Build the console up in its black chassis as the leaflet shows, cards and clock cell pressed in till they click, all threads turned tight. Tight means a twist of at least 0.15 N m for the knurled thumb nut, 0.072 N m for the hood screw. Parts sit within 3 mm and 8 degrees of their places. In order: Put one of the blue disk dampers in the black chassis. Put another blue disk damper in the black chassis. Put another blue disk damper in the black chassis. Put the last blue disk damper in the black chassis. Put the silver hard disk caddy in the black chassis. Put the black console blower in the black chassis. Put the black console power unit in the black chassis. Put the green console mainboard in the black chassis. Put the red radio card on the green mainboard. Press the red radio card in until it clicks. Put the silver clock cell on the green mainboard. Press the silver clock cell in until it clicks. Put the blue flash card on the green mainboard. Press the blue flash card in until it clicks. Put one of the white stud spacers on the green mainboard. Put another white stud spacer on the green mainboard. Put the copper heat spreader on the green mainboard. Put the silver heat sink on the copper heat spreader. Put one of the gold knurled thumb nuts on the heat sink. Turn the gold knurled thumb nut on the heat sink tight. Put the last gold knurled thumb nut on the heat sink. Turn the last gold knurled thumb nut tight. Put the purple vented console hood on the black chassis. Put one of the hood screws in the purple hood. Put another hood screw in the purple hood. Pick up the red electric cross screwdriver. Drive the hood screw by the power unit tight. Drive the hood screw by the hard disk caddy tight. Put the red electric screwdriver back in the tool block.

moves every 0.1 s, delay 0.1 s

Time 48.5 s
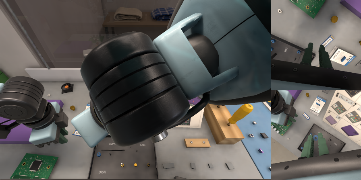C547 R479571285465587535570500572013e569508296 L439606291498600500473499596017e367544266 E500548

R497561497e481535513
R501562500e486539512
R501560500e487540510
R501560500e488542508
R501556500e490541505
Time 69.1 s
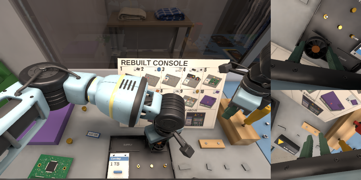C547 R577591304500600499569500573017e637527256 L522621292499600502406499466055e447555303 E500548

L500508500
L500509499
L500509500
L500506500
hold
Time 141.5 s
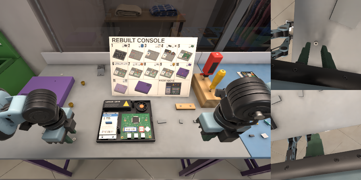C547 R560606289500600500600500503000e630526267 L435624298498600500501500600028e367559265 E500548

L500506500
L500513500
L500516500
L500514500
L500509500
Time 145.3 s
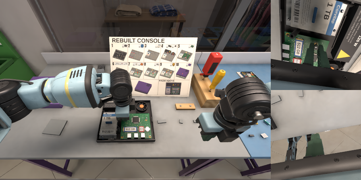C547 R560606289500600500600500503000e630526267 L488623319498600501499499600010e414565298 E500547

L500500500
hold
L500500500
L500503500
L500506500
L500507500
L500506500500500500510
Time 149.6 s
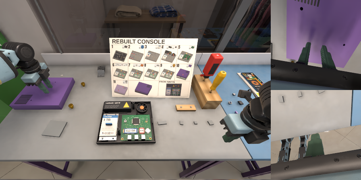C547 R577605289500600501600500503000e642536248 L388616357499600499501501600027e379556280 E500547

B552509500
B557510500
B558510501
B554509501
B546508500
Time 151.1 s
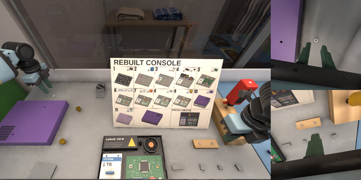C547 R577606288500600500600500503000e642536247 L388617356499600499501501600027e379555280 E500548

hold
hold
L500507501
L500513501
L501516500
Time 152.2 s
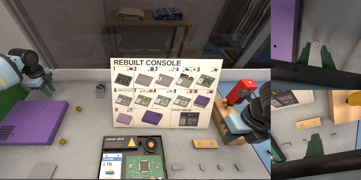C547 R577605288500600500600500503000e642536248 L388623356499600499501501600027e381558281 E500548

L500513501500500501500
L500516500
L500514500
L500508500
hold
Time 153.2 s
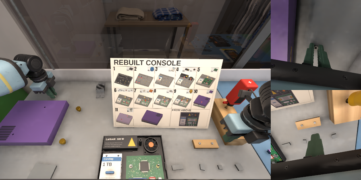C547 R577606288500600500600500503000e642536248 L388630356498600499501501600011e382561281 E500547

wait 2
L500491500
L502481499
L510471494
L520468487
L532477479e486489488
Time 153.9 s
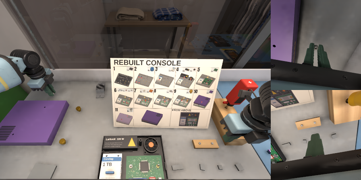C547 R577606288500600500600500503000e642536248 L390623355498600499501501600011e380559280 E500547

L544491472e489494489
L550499468e492499491
L551500468
L551501467
L552500467
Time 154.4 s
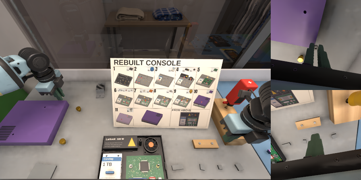C547 R577606288500600500600500503000e642536248 L412617341497600500501500600011e374556275 E500547

L552501467
L552501467
L552501468e513504513
L551501468499499499500e517504516
L551500468e521506518
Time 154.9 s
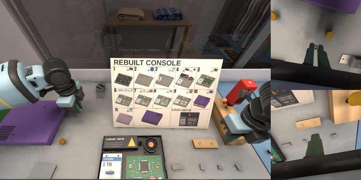C547 R577605288500600500600500503000e642536248 L437617326497600500501500600011e378559279 E500547

L551501467e525508520
L551501467
L551500468500500500500
L551500468
L551500468
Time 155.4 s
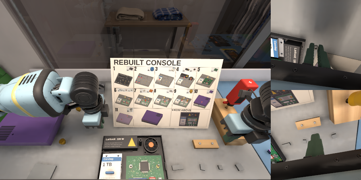C547 R577605288500600500600500503000e642536248 L467617307498600501500499600011e393563289 E500548

L551500468
L551500468
L550501468
L551500468e556505510
L550500468
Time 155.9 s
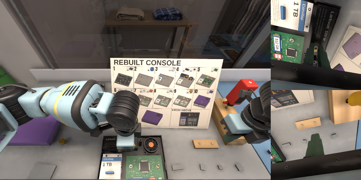C547 R577605288500600500600500503000e642536248 L495617289498600501500499600011e420569299 E500547

L549500469
L540501474
L529501481
L515506490
L505510497
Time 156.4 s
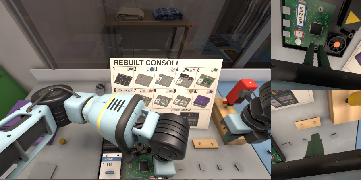C547 R577606288500600500600500503000e641536248 L518617275498600502500498600011e447571299 E500547

L501507500
hold
L500500500
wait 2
L499502500
L500504500
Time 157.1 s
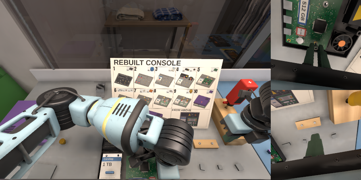C547 R577605288500600500600500503000e642536248 L520620274498600502500498600011e448573299 E500547

L500507500
L500509499
hold
L500502500
hold
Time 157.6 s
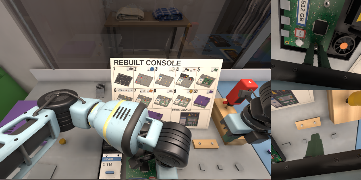C547 R577605288500600500600500503000e642536248 L520623274498600502500498600011e448574298 E500548

hold
L500503500
L500506500
L500507500
L500507500500499500510
L500504500500499500506
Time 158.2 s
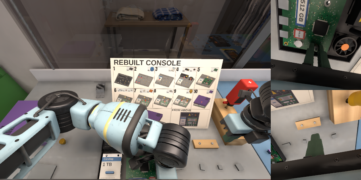C547 R577605288500600500600500503000e642536248 L520625274498600502500498600011e448575298 E500547

hold
L500500500
R499498500500500500506 L500499500
R497490500500498500500 L500491500
R491479500500495500515 L499481500
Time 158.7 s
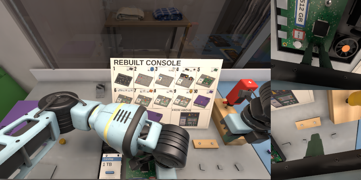C547 R577605288500600500600500503000e642536248 L520626274498600502499498600017e447576298 E500547

R475466501500486500500 L496465500e500479507
R458459501500476500520 L490453501e495462512
R445469501500469500500 L474455501e480462512
R440484501499466500516 L458466501e463470509
R447495500499470500500 L448482501e450482504
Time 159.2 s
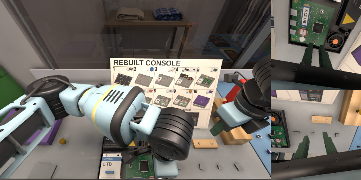C547 R561589289500600501594500535036e632524262 L514608274499600502499498600017e444563302 E500547

R459500500499477500500 L443493502e441492498
R477506500500487501500 L441499501
R491510500500495501500 L443500501
R499508500 L454501501
L466502501
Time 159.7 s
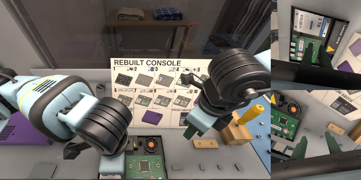C547 R543590289500600500576500566047e618518278 L485603275499600502499498600017e413558300 E500548

L482506500
L493510500
L499508500
hold
hold
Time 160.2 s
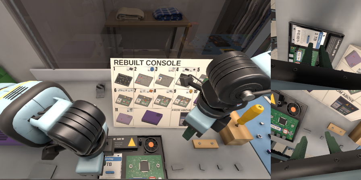C547 R543591289500600500576500565047e617519278 L475606275498600501499499600017e402559295 E500547

hold
B501498500
B505493500
B510486500
B515479500
B519474500
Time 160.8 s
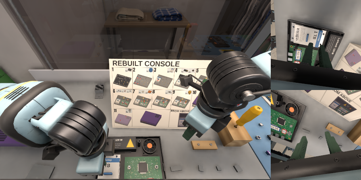C547 R543591289500600500576500565047e618519279 L475606275498600502499498600017e403559296 E500547

B522470500
B523467500
B524466500
B523468500
B521471500
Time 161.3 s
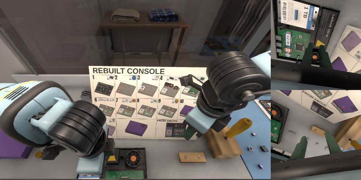C547 R543591289500600500576500565047e618519278 L475606275498600501499498600017e402559295 E500547

B517476500
B513482500
B508488499
hold
hold
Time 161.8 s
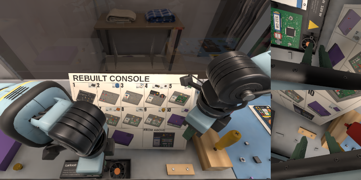C547 R543591289500600500576500565047e617519278 L475606275498600501499499600017e402559295 E500548

hold
hold
hold
hold
hold
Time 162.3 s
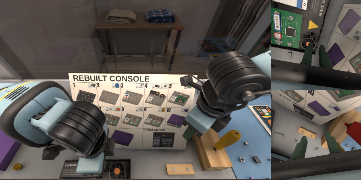C547 R543591289500600500576500565047e617519278 L475606275498600501499499600017e402559295 E500547

hold
R500490500
R500478500
R500462500
R500448501
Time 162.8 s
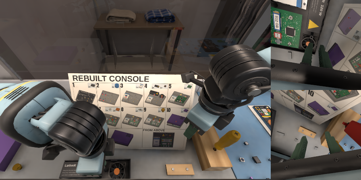C547 R543586289500600500576500565047e618517277 L475606275498600501499499600017e402559295 E500548

R498440506500498502500e500476485
R494440514501495505500e499480488
R487448531502490510500e497491497
R481461546504485515500e495503507
R478477557506482518500e495513514
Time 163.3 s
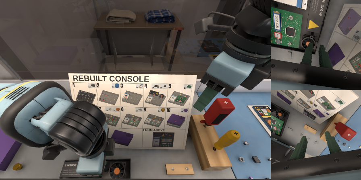C547 R540557296492600501570505571047e618508272 L475606275498600501499499600017e402559296 E500547

R477491560508481519500e493520519
R476500561510482519500e492524521
R476506561512482520500e491526521
R476519562513483520500
R477537560514484518500
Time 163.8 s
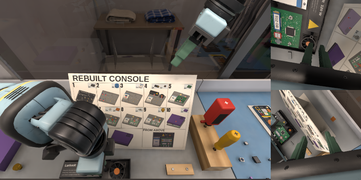C547 R529550323461592506542512590047e614517281 L475606275498600502499498600017e402559295 E500548

R480550551513487515500
R485560538510491512500
R492564521506495507500
R497565508503499503500e500532502
R500564502
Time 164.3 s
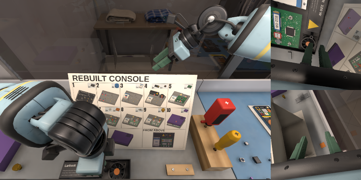C547 R518576349434575510516501599047e609540290 L475606275498600501499499600017e402559295 E500548

R500560500
R500546499
R500530499
R500514500
hold
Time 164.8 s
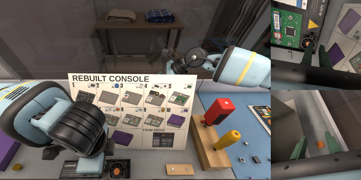C547 R518603350434574511517500599047e609553290 L475606275498600501499499600017e402559295 E500548

R500500500
hold
hold
Re499488502
Re497477504
Re496474504
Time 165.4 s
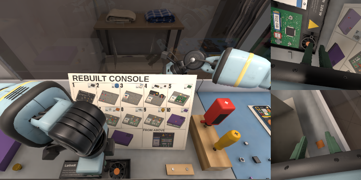C547 R518604350434574511517500599047e609552290 L475606275498600501499499600017e402559295 E500548

Re495476504
Re495478503
R500499500e493477503
Re491476503
Re491480503
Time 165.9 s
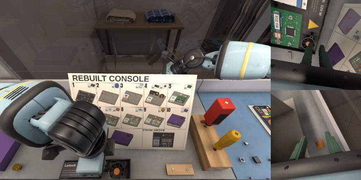C547 R518604350434574511517500599047e606538292 L475606275498600502499498600017e402559295 E500548

Re491481502
Re490481502
Re489481502
R500501500e491485501
hold
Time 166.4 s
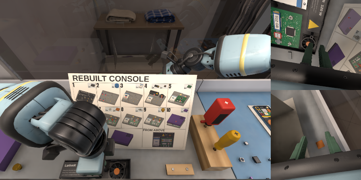C547 R518604350434574511517501599047e601528293 L475606275498600501499499600017e402559295 E500547

hold
hold
R501507500
R500514499500499500500
R501522499
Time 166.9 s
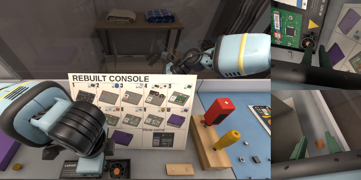C547 R518605350434574511517500599047e600527293 L475606275498600501499498600017e402559295 E500548

R501526500
R501529500
R501527499500499500500
R501523499
R500518499
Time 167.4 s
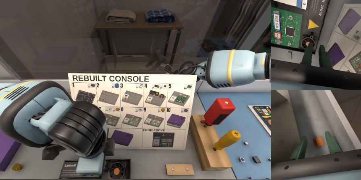C547 R519619350434574510516501599047e599537295 L475606275498600501499499600017e402559295 E500548

R500509500
hold
R500500500
hold
R500501500
R500506500
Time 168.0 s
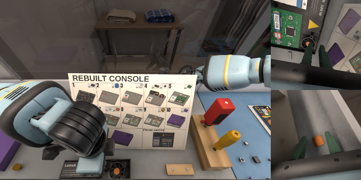C547 R519623349434574510515501599047e599540296 L475606275498600501499498600017e402559295 E500547

R500512500
R500515500
R500514500
R500509500
R500504500
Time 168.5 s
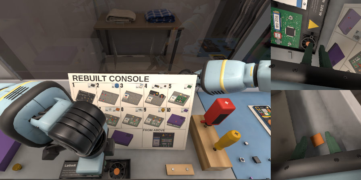C547 R519628349434574510515501599047e598545296 L475606275498600501499499600017e402559295 E500547

hold
R500503500
hold
R500502500
R500501500500500499497
hold
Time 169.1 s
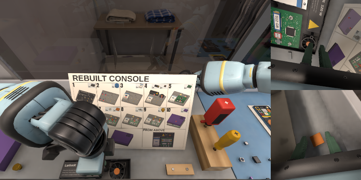C547 R519629350433574510515501599047e598545296 L475606275498600501499499600017e402559295 E500547

hold
R500500500500500500497
hold
R500500500500500500497
hold
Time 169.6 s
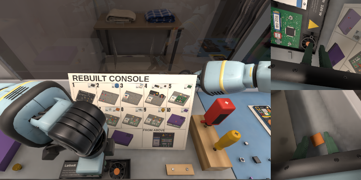C547 R519629349434574510515501599038e598545296 L475606275498600501499499600017e402559295 E500548

R500500500500500500497
hold
R500501500500500500497
hold
R500501500500500500497
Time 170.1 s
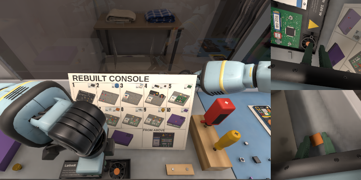C547 R519629349434574510515501599032e598545296 L475606275498600502499498600017e402559295 E500548

hold
R500501500500500500497
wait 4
R500492500
R500482500e500483500
R499470501
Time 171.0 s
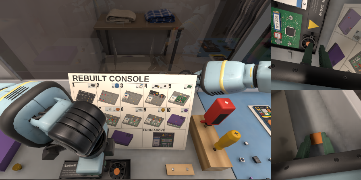C547 R519628349434574510515501599029e598544296 L475606275498600501499499600017e402559295 E500547

R499463500
R500460500
R500462500
R500468500
R500477500
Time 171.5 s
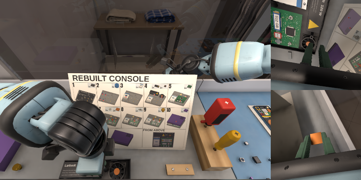C547 R519609349434574510516500599029e600530294 L475606275498600501499499600017e402559295 E500547

R500488500
hold
hold
hold
Re503506500
Re507512499
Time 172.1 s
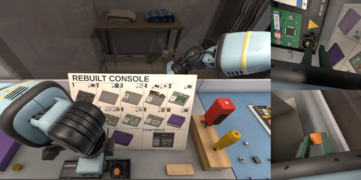C547 R519603349434574510515501599029e601526293 L475606275498600501499499600017e402559295 E500548

Re510517498
Re510519498
Re509520498
Re508520498
Re507521498
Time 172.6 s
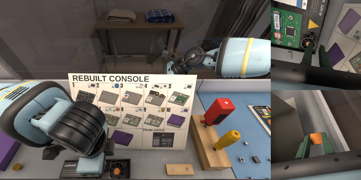C547 R519603350434574510515501599029e605535292 L475606275498600501499499600017e402559295 E500548

Re508524497
Re506525497
R500501499e505525497
Re503522497
hold
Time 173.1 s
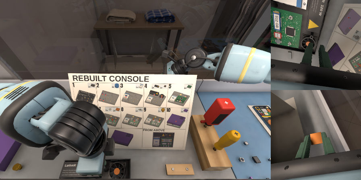C547 R519603350434574510515500599029e609547290 L475606275498600502499498600017e402559295 E500547

hold
hold
hold
R500491500
R500479500
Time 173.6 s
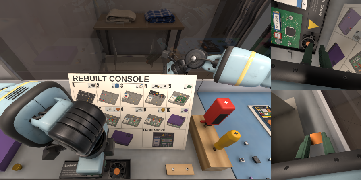C547 R519603349434574510515500599029e609550290 L475606275498600501499499600017e402559295 E500547

R500463500
R500451500
R500444500
R500444500
R500443500
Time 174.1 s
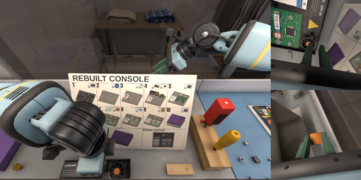C547 R519580350434574510515500599029e610541289 L475606275498600501499499600017e402559295 E500547

R500443498500499500500
R504447487e504474493
R508454474500499500500e512477487
R514469460500498500500e523486479
R516485450500497500500e529494474
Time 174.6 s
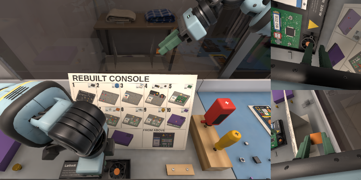C547 R521552342434574510514500599029e612528286 L475606275498600501499499600017e402559295 E500548

R518495447499497500500e533499469
R517499449499497500500
R513500460
R508501473500498500500
R503501487
